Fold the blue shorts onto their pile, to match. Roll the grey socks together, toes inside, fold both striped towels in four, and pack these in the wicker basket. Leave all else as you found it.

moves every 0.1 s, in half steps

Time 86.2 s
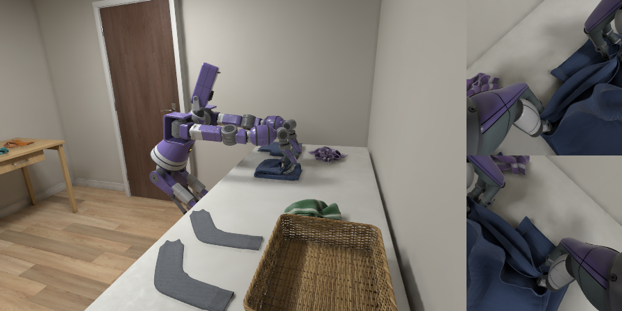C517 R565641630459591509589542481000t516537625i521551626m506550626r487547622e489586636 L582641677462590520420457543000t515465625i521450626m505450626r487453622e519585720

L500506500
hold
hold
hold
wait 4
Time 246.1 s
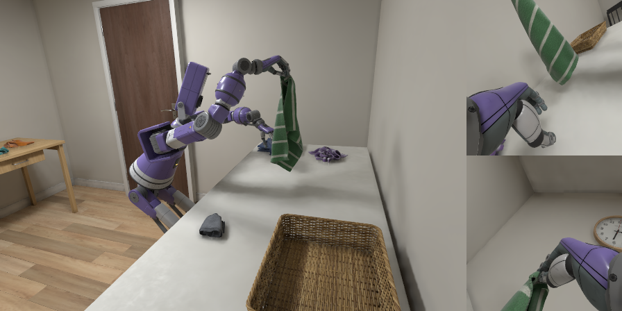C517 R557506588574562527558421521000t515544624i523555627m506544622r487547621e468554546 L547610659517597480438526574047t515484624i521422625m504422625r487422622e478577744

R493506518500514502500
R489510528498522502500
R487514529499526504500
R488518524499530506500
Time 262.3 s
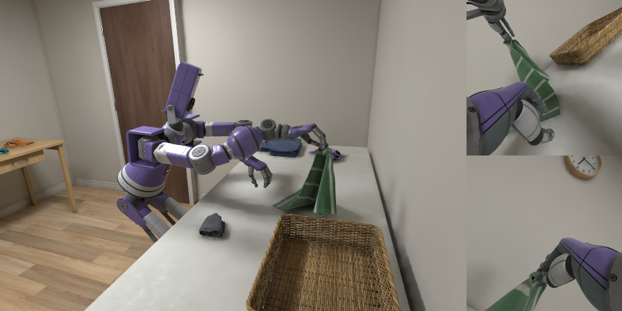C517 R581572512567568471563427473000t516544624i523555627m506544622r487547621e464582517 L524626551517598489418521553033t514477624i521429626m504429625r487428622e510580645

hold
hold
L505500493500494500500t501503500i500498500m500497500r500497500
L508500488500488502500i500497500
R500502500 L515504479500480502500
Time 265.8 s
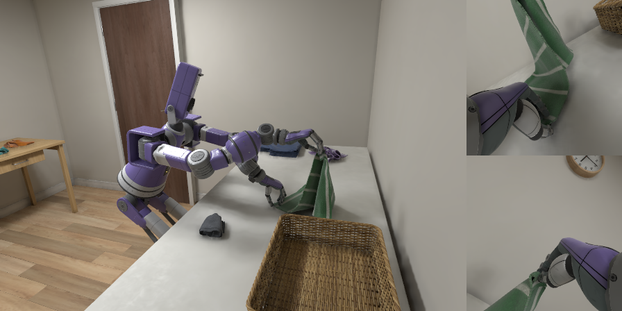C517 R579577513566569472564428473000t516544624i523555627m506544622r487547621e462586515 L540644538508600501401508492018t515470625i521438626m504437626r487436622e498591611

L504502501t500493499i500507499m500506499r500505500
L504502501t500493499i500507499m500506499r500505500
Lt500493500i500507500m500505500r500505500
L502502500t500495500m500504500r500505500
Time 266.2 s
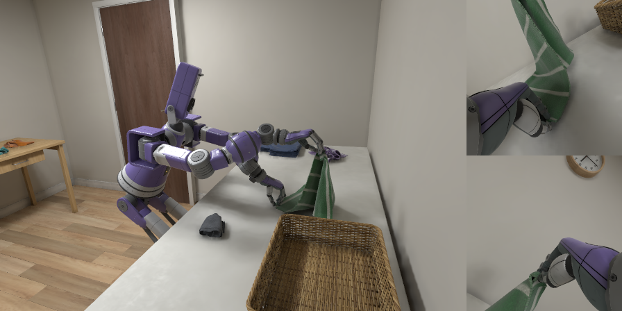C517 R579577513566569472564428473000t516544624i523555627m506544622r487547621e462586515 L540644539509600501401509492005t515464625i521445626m504443625r487442622e498591611

L504502499t500494499i500507499m500505500r500505500
Lt500491499i500507498m500506500r500505500
L502504500r500505500
L502502500t500496499i500504499m500506500r500506500
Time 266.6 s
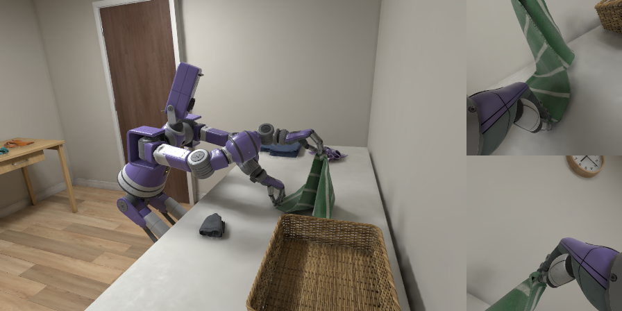C517 R579577513566569472564428473000t516544624i523555627m506544622r487547621e462586515 L541644539509600501401509492000t515462626i522448626m504448626r487448622e498591611

Lt500487495i499508497m500504498
Lt502471488i498517493m501508496
L500504500t505458478i497524488m501511493
Lt506458476i498522488m501512493
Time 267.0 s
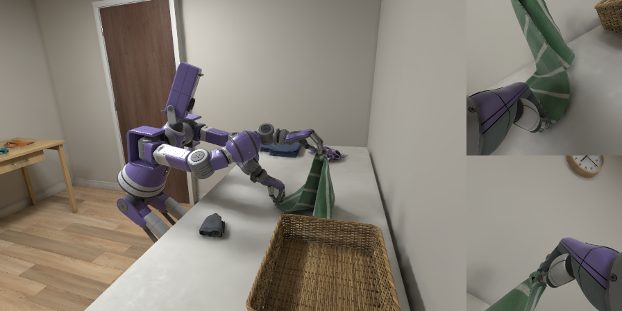C517 R579577513566569472564428473000t516544624i523555627m506544622r487547621e462586515 L541644539509600501401509492000t511457624i518453624m504451625r487453622e498591611

Lt509461477
hold
Lt508466479
L500502500
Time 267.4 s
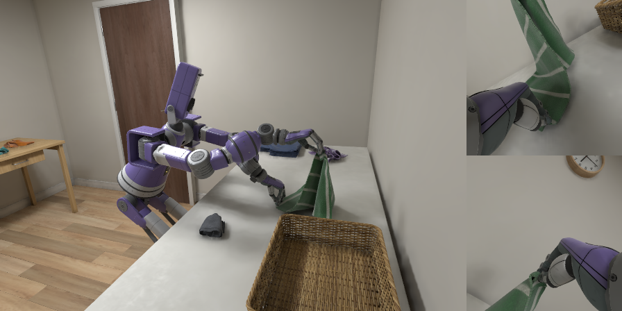C517 R579577513566569472564428473000t516544624i523555627m506544622r487547621e462586515 L541644539509600501401509492000t513452623i521455624m506448626r487453622e498591611

L500492502
L502480502500502498500e505482507
L503462506499506496500
L502448510501510494500
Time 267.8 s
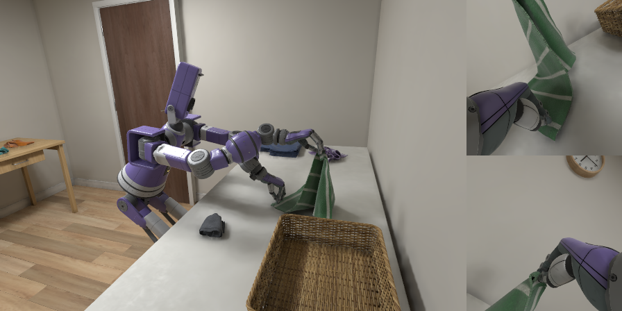C517 R579577513566569472564428473000t516544624i523555627m506544622r487547621e462586515 L541640539510599501401510494000t512452622i521455624m506448627r487453622e499588612

L503440516501514492500
L504442522501514492500
L507452525499514494500
L505460526499512496500t503500500i500498500m498504498r500496500
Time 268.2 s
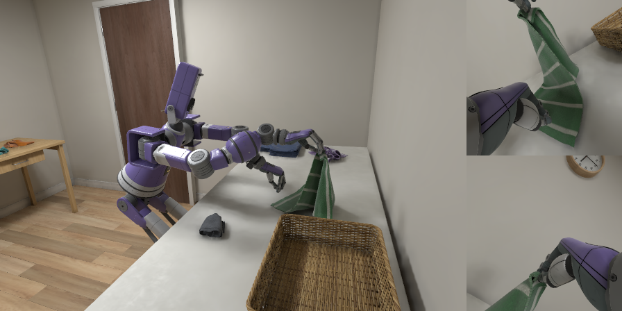C517 R579577513566569472564428473000t516544624i523555627m506544622r487547621e462586515 L542629543515599499401515504000t512452622i521455624m506448627r487453622e504582620

L504470522499510496500e514478532
L503478516500508498500t504488495i499505497m499507496
L502490510t504483492i499508496
L501498504t504487494i500507498m500506497
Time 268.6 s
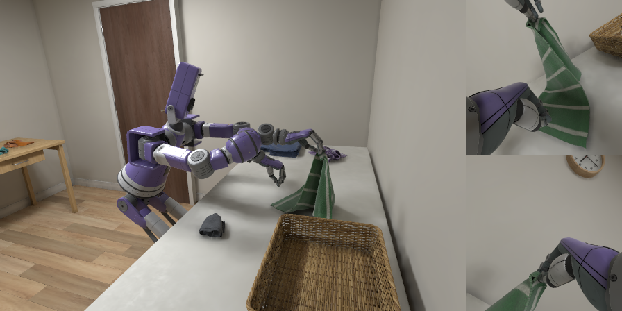C517 R579577513566569472564428473000t516544624i523555627m506544622r487547621e462586515 L543624547517599498402517509000t512452622i521453624m504447626r487449622e506579626

Lt503495497i500502499m500504498
Lt501503500i500498501m500502499
Lt501505501i500496501m500501500
Lt501502500i501496501
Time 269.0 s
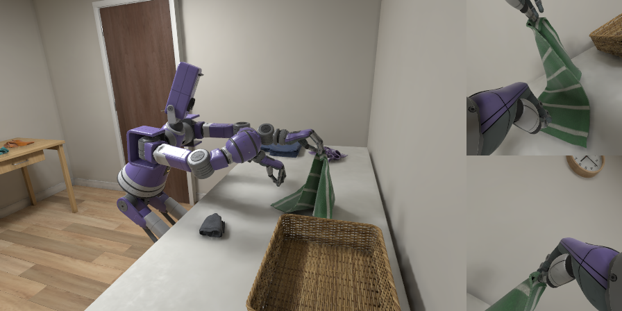C517 R579577513566569472564428473000t516544624i523555627m506544622r487547621e462586515 L543624547517599498402517509000t511455622i522453624m503448626r487449622e506579626

Lt502500500
hold
Lt501500499
hold
Li502496501m501501499
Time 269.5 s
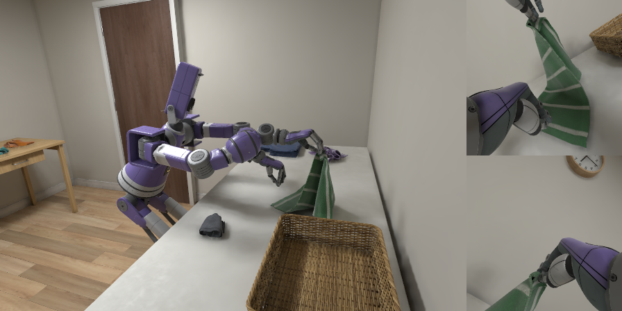C517 R579577513566569472564428473000t516544624i523555627m506544622r487547621e462586515 L543624547517599498402517509000t511455622i522454624m503448627r487449622e506579626

hold
Lt501500500i502494502r500499500
L499504496500498500500t501511502i503486504m499491501r499490501
L498508490500496500500t500526502i503472504m499476502r499476501
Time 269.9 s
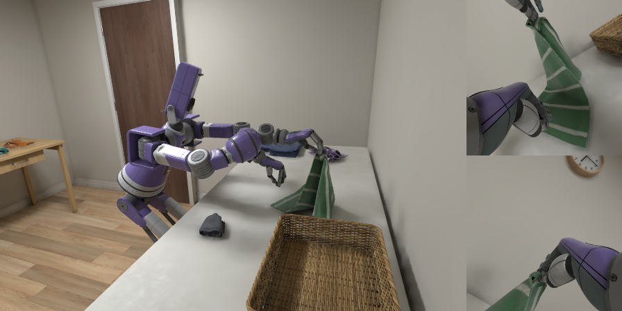C517 R579577513566569472564428473000t516544624i523555627m506544622r487547621e462586515 L543625546517599498402517508000t512460622i524447626m503444627r487444622e506579626

L496512487500494502500t500533501i502465502m499474501r500472500
L495516485501494504500t501525500i500475500m501478499r501481499
L495518483501494504500i499485497r501489499
L497518484501492504500i497495497m501495498
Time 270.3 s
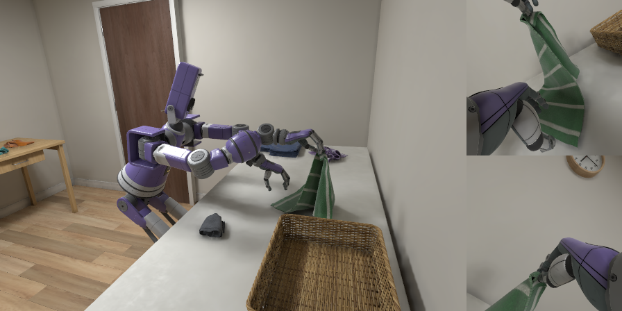C517 R579577513566569472564428473000t516544624i523555627m506544622r487547621e462586515 L542628543514599499401514504056t513489623i525418627m503418626r487419622e504581621

L497518484500492502500t501501500
L496518487500494502500t501500500
L496520487501494504500t501499501i499500500
L496520487499494504500
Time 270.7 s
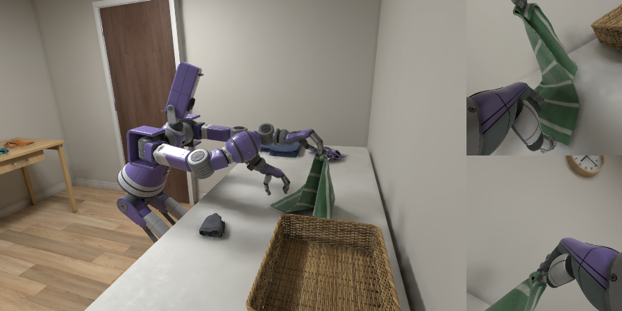C517 R579577513566569472564428473000t516544624i523555627m506544622r487547621e462586515 L541632540512599501401512499057t514489624i522417626m503417625r487418622e502583616

L498520486498494502500t501499501
L498520488500496502500i499501500m501501500
L498522488500496502500
L498522490499496504500
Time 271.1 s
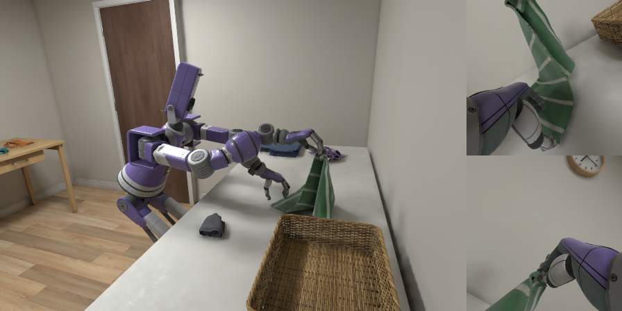C517 R579577513566569472564428473000t516544624i523555627m506544622r487547621e462586515 L540636538510599501401510496056t514488624i521418626m504418625r487418622e499586612

L501522492498496502500
L501522496500496502500
L500524498500498502500
L500524500
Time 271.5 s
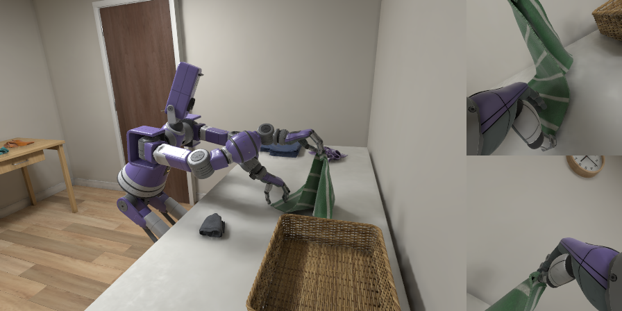C517 R579577513566569472564428473000t516544624i523555627m506544622r487547621e462586515 L540641537508600500401508493055t514488624i521418626m504418625r487418622e498588610

L500522500500500502500
L502518498
L500512498
L500510500
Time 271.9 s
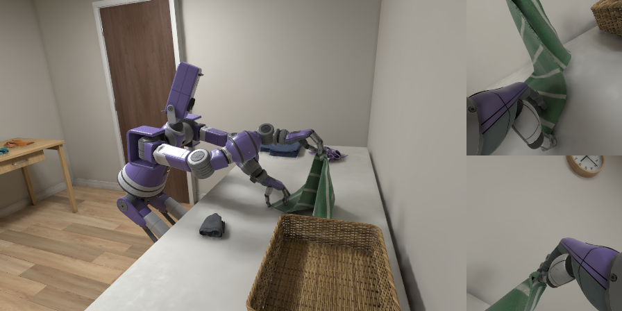C517 R579577513566569472564428473000t516544624i523555627m506544622r487547621e462586515 L541644537507600501400507493055t514488624i521418626m504418625r487418622e497591609

hold
Lt501500500
R500502500
hold
L500504500500500500500
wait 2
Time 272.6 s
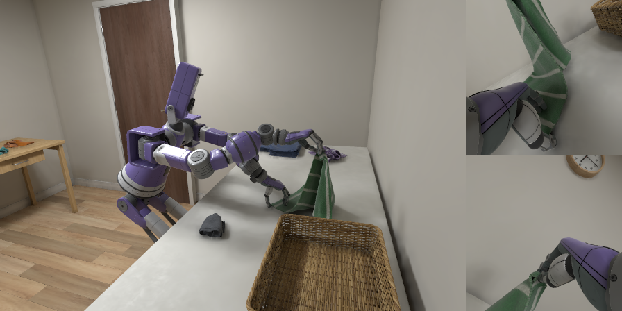C517 R579577513566569472564428473000t516544624i523555627m506544622r487547621e462586515 L541644537507600500400507494055t515488624i521418626m504418625r487418622e497591609

L502502500t501498501i500501500m500502500r500502500
L504504501t500492501i500507500m500507500r500507500
L504504501t500488500i500511500m500512500r500512500
L506504501i500512500m500512500r500512500
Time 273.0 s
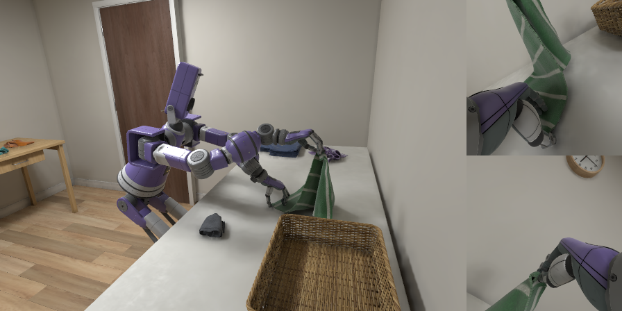C517 R579577513566569472564428473000t516544624i523555627m506544622r487547621e462586515 L541644537507600500400507494042t515483625i521426626m504427625r487426622e497591609

Lt500489500i500507500m500507500r500506500
L506504499t500494500i500507500m500505500r500505500e498494500
L504504501
L506504501t501494500
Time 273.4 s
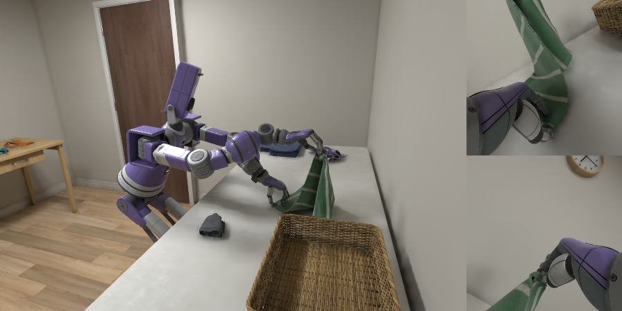C517 R579577513566569472564428473000t516544624i523555627m506544622r487547621e462586515 L542644537507600500400507494029t515477625i521433626m504433625r487433622e497590609

L504504501t502485496i500509497m500504498r500506500
L506504501t503472491i499516495m500508497r500507500
Li499515495m500508497r500507500
Lt500492498i500506499m500504500
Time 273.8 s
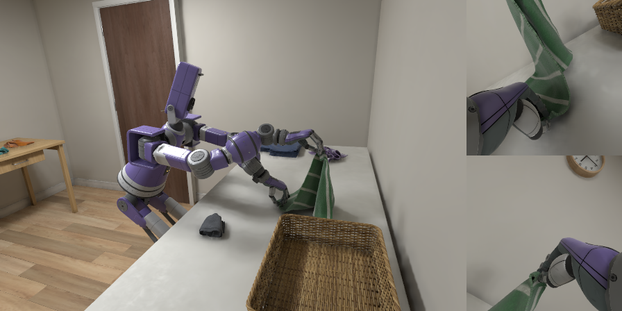C517 R579578513566569472564428473000t516544624i523555627m506544622r487547621e462586515 L543645537507600501400507493003t517459620i520442623m504440623r487440622e497590608

Lt500500501i500502500m500500501r500503499
Lt499503501i500501500
Lt499504502m500500501r500503500
Lt499504502i500501501
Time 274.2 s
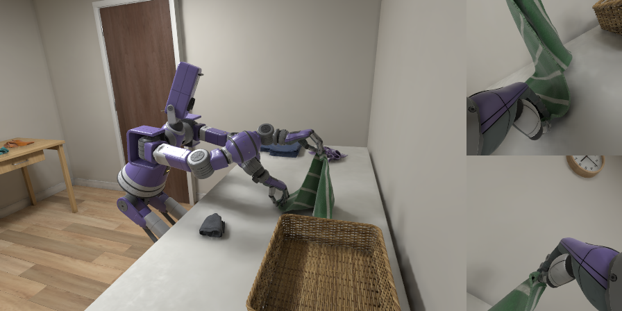C517 R579578513566569472564428473000t516544624i523555627m506544622r487547621e462586515 L543645537507600501400507493007t516463622i521442624m504440624r487443622e497590608

Lt499504502i500500501
Lr500502500
Lm500501500r500502500
Lt500499500i500501500r500502500
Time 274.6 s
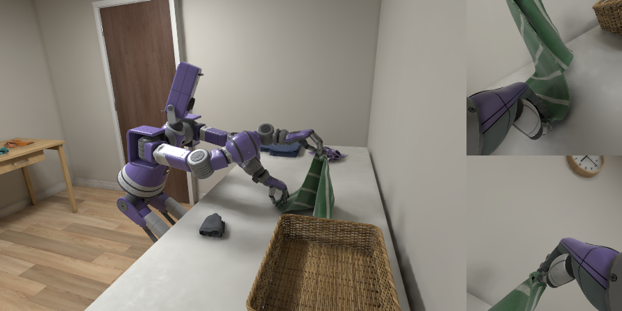C517 R579577513566569472564428473000t516544624i523555627m506544622r487547621e462586515 L543644537507600501400507493009t515466624i521443625m504440625r487445622e497590608

Lt501489496i500507498m500504499
Lt503476490i499514495m500508498
Lt505466482i499520491m500511496r500501500
Lt504468483i499520491m500510496
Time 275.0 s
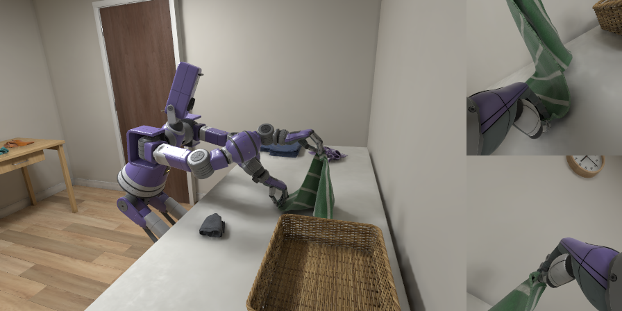C517 R579578513566569472564428473000t516544624i523555627m506544622r487547621e462586515 L543644537507600501400507493001t516461622i521445624m504445624r487446622e497590608

Lt504468483r500502500
Lt504468482i499522490m501509496r500502500
Lt504467482m501510496r500503500
Li499523490
Lt505466481i500523489m501511495
Li500524489r500501500
Lr500501500
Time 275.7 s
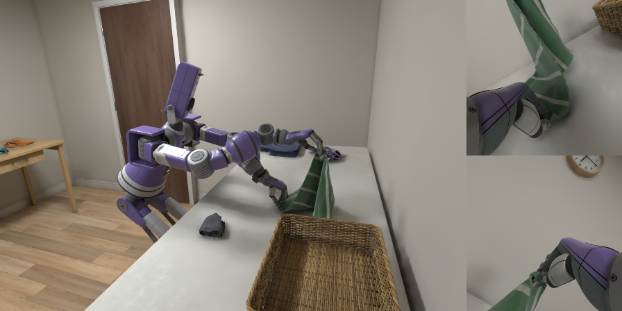C517 R579577513566569472564428473000t516544624i523555627m506544622r487547621e462586515 L543644537507600500400507493000t516460623i520445625m504446624r487450622e497590608

hold
Lt505465481m501511495
hold
Li499524488r500501500
L500494502t505464480
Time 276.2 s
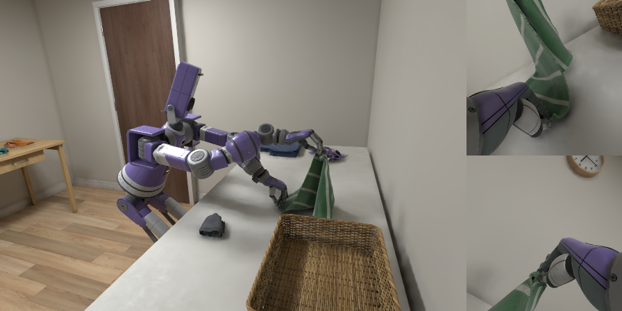C517 R579577513566569472564428473000t516544624i523555627m506544622r487547621e462586515 L543644537507600501400507493000t516460623i520445626m505446625r487451622e497590609

L499482504500502498500m500512494
L499464508499504494500
L500448512501506492500
L502440520501510492500i497525488r500501500
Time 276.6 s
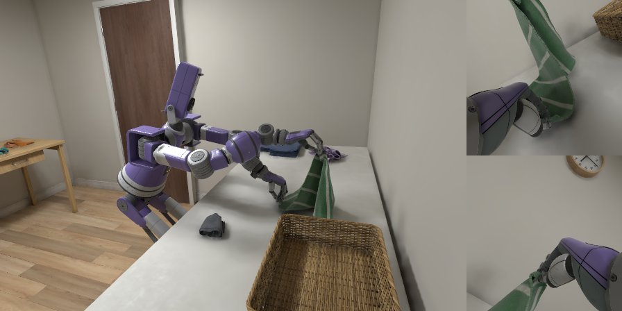C517 R579578513566569472564428473000t516544624i523555627m506544622r487547621e462586515 L543638538511599500401511496000t517460623i522445626m503447624r487452622e499587612

L502444524501514492500m502511495
L503450528501514492500e525466546
L503458530501512494500
L503466526499510496500t503464480
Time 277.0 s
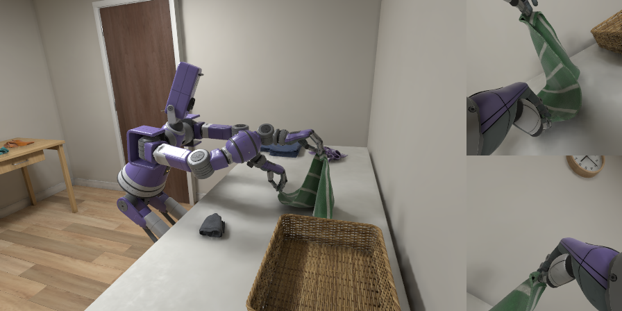C517 R579578513566569472564428473000t516544624i523555627m506544622r487547621e462586515 L544627544517599499402517505000t518460623i523445626m504448625r487452622e504581621

L504478520500508498500
L502488510i496526487
L501494504m500511494
hold
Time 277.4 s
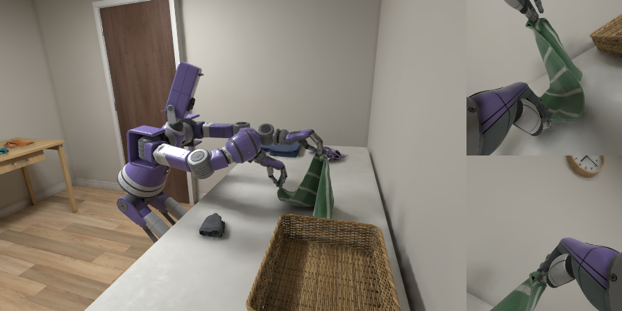C517 R579578513566569472564428473000t516544624i523555627m506544622r487547621e462586515 L544624546518598498402518509000t518459623i522445626m504448625r487452622e506579625

hold
Lt503464479
Li496527487
hold
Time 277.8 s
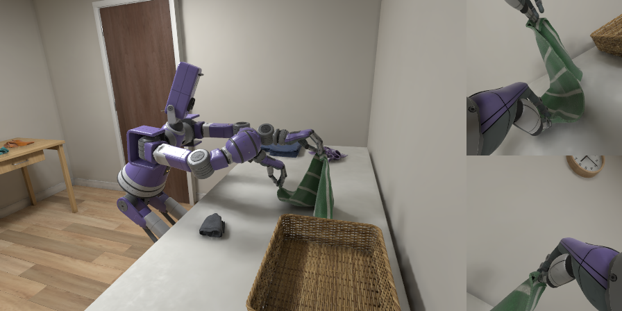C517 R579578513566569472564428473000t516544624i523555627m506544622r487547621e462586515 L544624546518598498402518509000t518459623i522444626m502450624r487452622e506579625

hold
hold
hold
hold
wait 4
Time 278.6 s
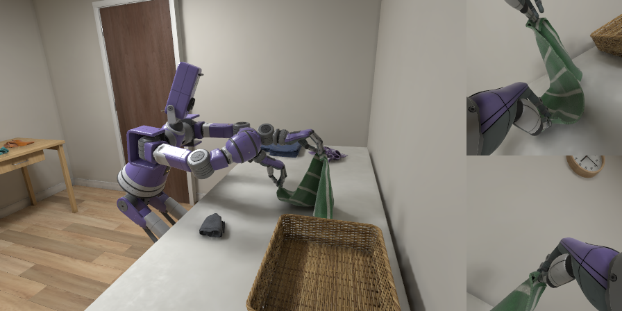C517 R579578513566569472564428473000t516544624i523555627m506544622r487547621e462586515 L544624546517598498402518509000t518458623i523445627m502450624r487452622e506579625

R492490499502500502500 L502488512498502500500
R480480502503500506500 L507472525496504501500
R466466504504498509500 L510450543494506499500
R456460504504496513500 L510438555494506499500
